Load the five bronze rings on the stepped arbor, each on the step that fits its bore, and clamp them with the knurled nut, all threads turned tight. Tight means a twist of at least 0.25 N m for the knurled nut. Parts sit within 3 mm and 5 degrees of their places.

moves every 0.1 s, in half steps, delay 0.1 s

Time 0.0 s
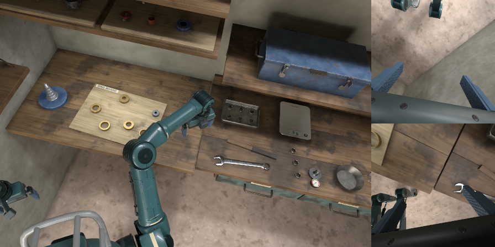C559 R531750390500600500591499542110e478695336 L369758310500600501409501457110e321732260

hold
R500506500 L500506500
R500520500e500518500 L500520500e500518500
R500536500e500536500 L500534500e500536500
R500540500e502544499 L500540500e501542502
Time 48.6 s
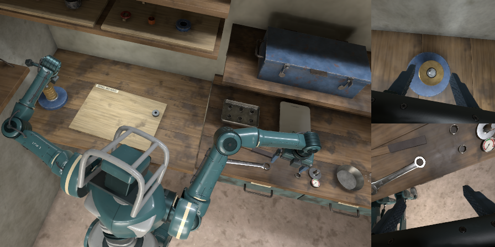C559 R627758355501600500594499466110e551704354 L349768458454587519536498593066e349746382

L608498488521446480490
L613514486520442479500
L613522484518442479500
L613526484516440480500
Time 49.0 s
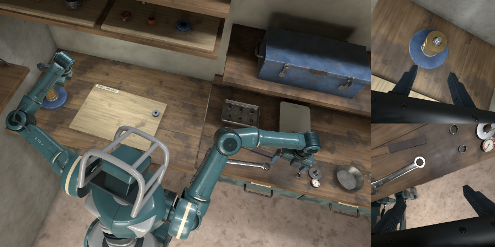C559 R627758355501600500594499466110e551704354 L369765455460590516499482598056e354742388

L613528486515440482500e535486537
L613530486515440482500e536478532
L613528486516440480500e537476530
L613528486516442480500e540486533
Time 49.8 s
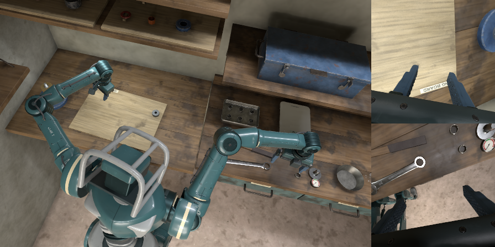C559 R627758355501600500594499466110e551704354 L417776449476597509420475555056e371736402

L613526486506438485500e565498537
L611528486504436486500e568500534
L611528484504436486500e569502530
L611526484504438486500e572500527
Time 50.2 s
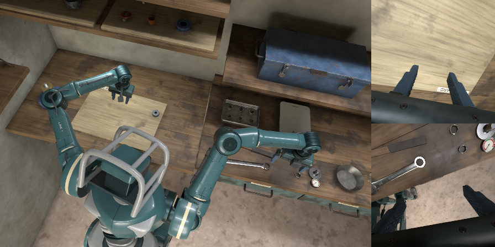C559 R627758355501600500594499466110e551704354 L441782446483598504402483512056e385736410

L611526484504438486500
L613526486504436486500
L608524488504440486500
L599522488504446486500
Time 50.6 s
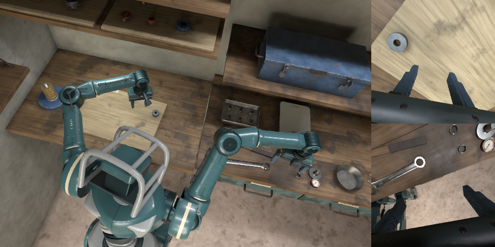C559 R627758355501600500594499466110e551704354 L465787443492600500406492467056e401737415

L579518491503456489500
L555514494504468492500e537500503
L531508498503480495500
L513502500
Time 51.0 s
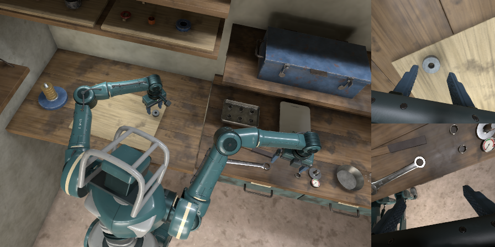C559 R627758355501600500594499466110e551704354 L482791441499600500422499438056e412738417

hold
L500500500
hold
L497506499
L496518499
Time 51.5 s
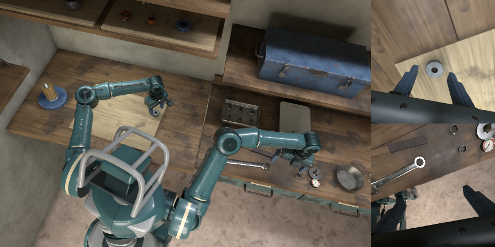C559 R627758355501600500594499466110e551704354 L484792440500600500424500435056e413738417

L494530500
L496532499
L500526500500500500460
L500516500500500500460
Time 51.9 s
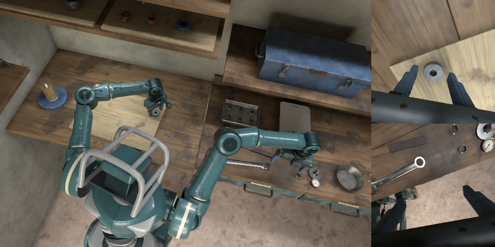C559 R627758355501600500594499466110e551704354 L483797440500600500424500435056e412741418

L500508500500500500460
L500502500500500500460
L500500500500500500490
L500500500500500500490
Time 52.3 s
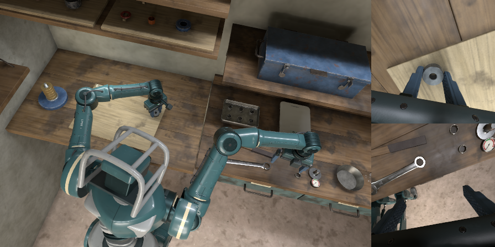C559 R627758355501600500594499466110e551704354 L483799440500600500424500435037e412742418

L500500500500500500490
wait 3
L500480500
L496458501500498500500
L480444503500490500500
L460444505500482500500e465468490
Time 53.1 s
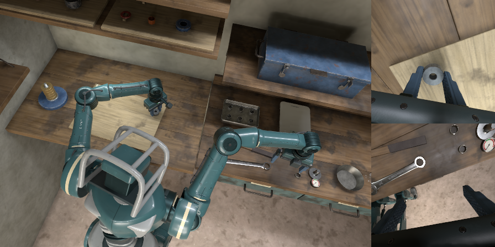C559 R627758355501600500594499466110e551704354 L483795440500600500424500435037e412740417

L437456508500472500500
L422472511500464500500
L415482511500462500500
L413482512500462500500
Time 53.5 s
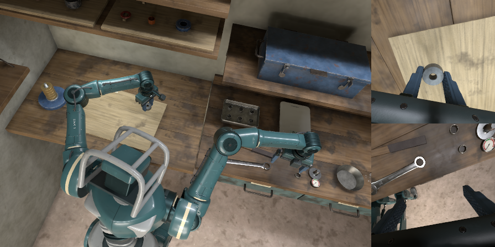C559 R627758355501600500594499466110e551704354 L471786442500600500438500421037e401735415

L415482511501462502500
L415482511501460502500e437494475
L415482511498460501500e438494472
L413480512500462500500
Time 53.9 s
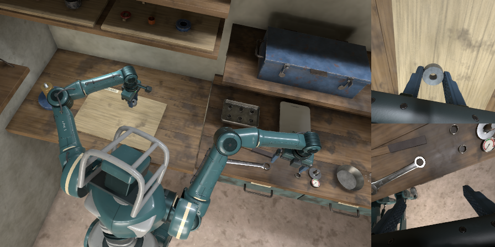C559 R627758355501600500594499466110e551704354 L452782444500600501463500407037e386735411

L415482511500462500500
L415482511501462502500
L415482511501462502500
L415482509500462500500
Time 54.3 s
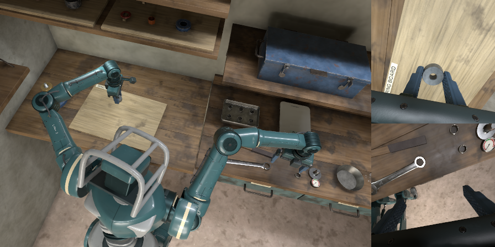C559 R627758355501600500594499466110e551704354 L434778447500600500491500400037e374736404

L415482509500460500500
L413482512501460502500e462502468
L415482511501462502500
L415482511500462500500
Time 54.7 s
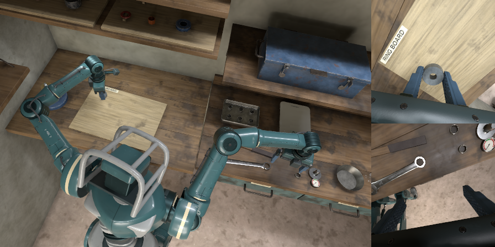C559 R627758355501600500594499466110e551704354 L416775449500600500520500402037e365737398

L415482511500462500500
L415482511500462500500
L415482509501462502500
L415482509501462502500
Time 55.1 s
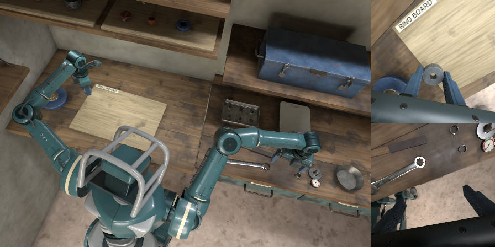C559 R627758355501600500594499466110e551704354 L398771452501600500547500412037e358739392

L415482511501462502500
L415482511500462500500
L415482511500462500500e492496490
L415484511501462502500e495494491
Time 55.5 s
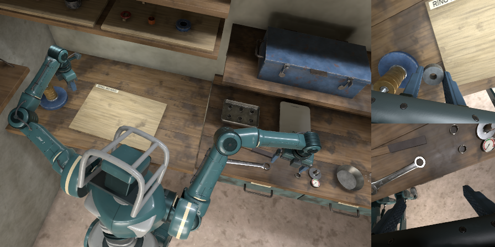C559 R627758355501600500594499466110e551704354 L379768454501600500570500428037e355741389

L415490509501460502500e497494497
L417496509501462502500e499496498
L419500510501464502500
L425504510501466502500
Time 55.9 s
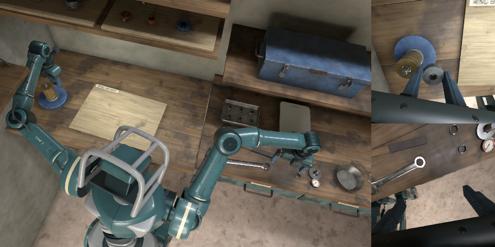C559 R627758355501600500594499466110e551704354 L361766456501600500587499451037e355739388

L444504508501474502500
L461502504501484502500
L482500504
L496500501500498500500
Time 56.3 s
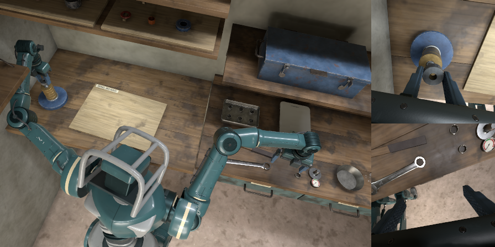C559 R627758355501600500594499466110e551704354 L348766458500600500595500469037e356739389

hold
hold
L500508500
L500516500
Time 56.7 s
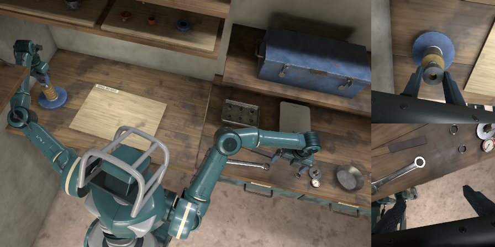C559 R627758355501600500594499466110e551704354 L348766458500600500595500470037e356739389

L498520501
L500518500
L500516500
L500516500
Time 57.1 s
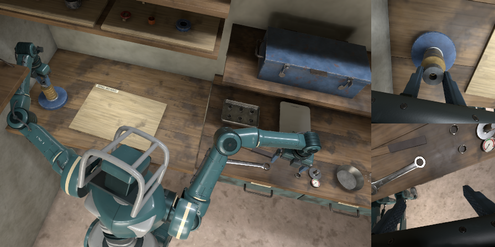C559 R627758355501600500594499466110e551704354 L348770458500600500595500470037e355741388

L502510499
hold
hold
L501502497498546501500
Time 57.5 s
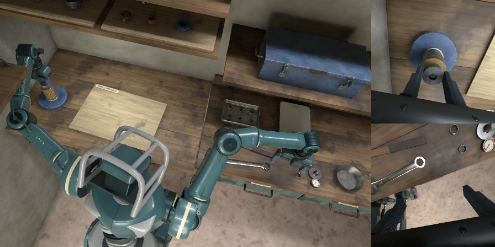C559 R627758355501600500594499466110e551704354 L348772458500600500595500470037e354741388

L501502497498590501500
L501502497497610499500e499496496
L501502497497612499500
L501502497497614499500
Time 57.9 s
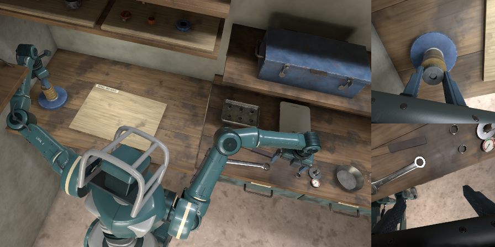C559 R627758355501600500594499466110e551704354 L348772458500600501569500427037e354741387

L501502497496614499500
L501502497496614499500
L501502497496614499500
L501502497496614499500e501494497
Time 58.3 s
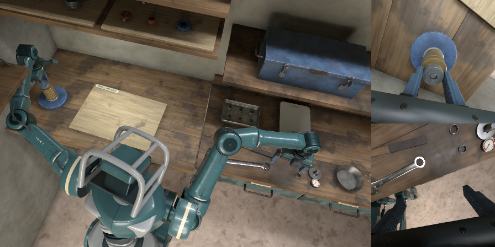C559 R627758355501600500594499466110e551704354 L348772458500600501493501400037e354742387

L501502497496612499500
L501502497494612500500
L501502497494612500500
L501502497496612501500
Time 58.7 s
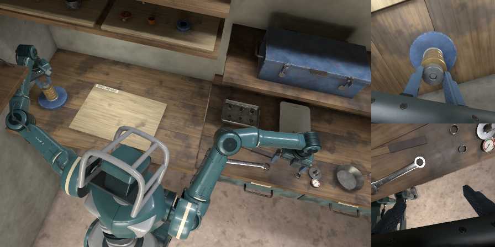C559 R627758355501600500594499466110e551704354 L348772458500600501422501437037e354741387

L501502497496612501500
L501502497496612501500e500496500
L501502497496612501500
L501502497496614499500
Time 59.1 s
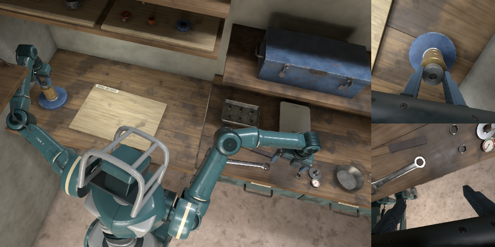C559 R627758355501600500594499466110e551704354 L348772458500600501401500513037e354742387

L501502497496614499500
L501502497497612499500
L501502497497612499500e499496498
L501502497496612499500
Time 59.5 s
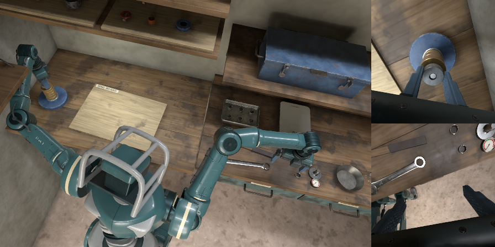C559 R627758355501600500594499466110e551704354 L348773458500600501442499582037e354742387

L501502497496612499500
L501502497496612499500
L501502497496612499500
L501502497496614499500e501494502
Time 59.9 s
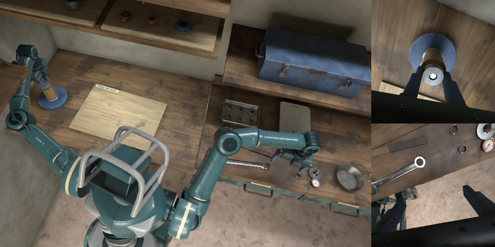C559 R627758355501600500594499466110e551704354 L348773458500600501520499598037e354742387

L501502497496614499500
L501502497496612499500
L501502497496604499500
L501502497496568501500
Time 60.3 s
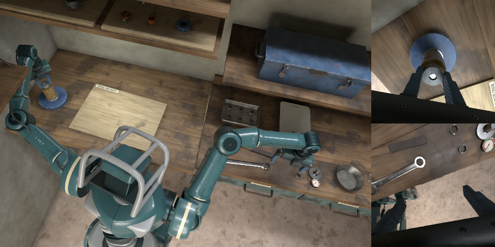C559 R627758355501600500594499466110e551704354 L348773458500600502585499552037e354741387

hold
hold
hold
L501502497496500501510
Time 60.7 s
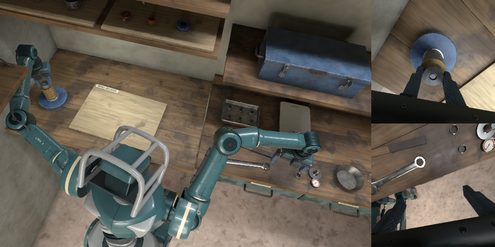C559 R627758355501600500594499466110e551704354 L348773458501600501597499525037e354742387

L501502497496500501509
hold
hold
L500500500501476502500
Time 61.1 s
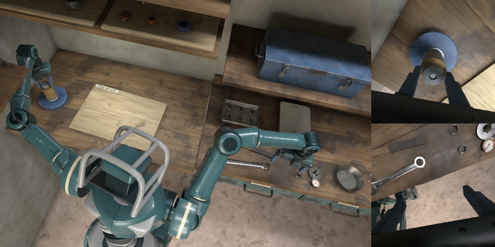C559 R627758355501600500594499466110e551704354 L348773458500600500597500525046e354742387

L500500500503430501500
L500500500503398501500e499496498
L498500501503388501500
L500498500503386501500
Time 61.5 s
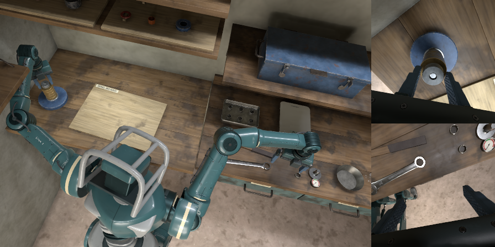C559 R627758355501600500594499466110e551704354 L348773458500600500578500563046e354742387

L500500500502388499500
L500500500500388500500
L500500500501386502500e501494497
L500498500503386501500
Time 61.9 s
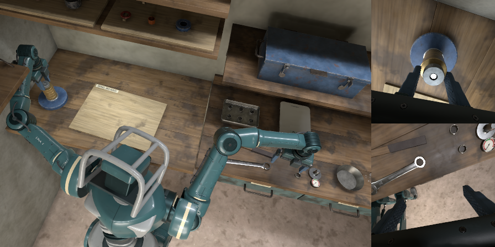C559 R627758355501600500594499466110e551704354 L348773458500600500506500600046e354742388

L500498500503386501500
L500500500501386502500
L500500500501386502500
L500500500503388501500
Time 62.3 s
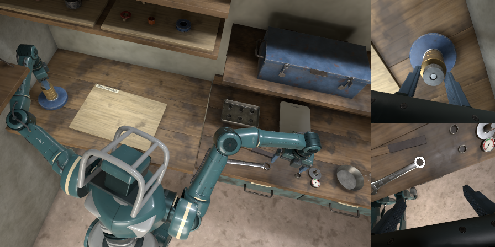C559 R627758355501600500594499466110e551704354 L348773458500600500430500571046e354741387

L500500500503388501500e499496498
L500500500503386501500
L500498500503386501500
L500500500502386499500
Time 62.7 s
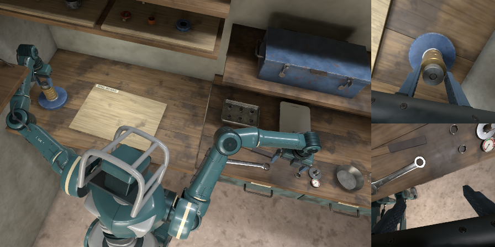C559 R627758355501600500594499466110e551704354 L348773458500600500400500496046e354741387

L500500500502386499500
L500500500503386501500e499496498
L500500500501386502500
L502500499503388501500
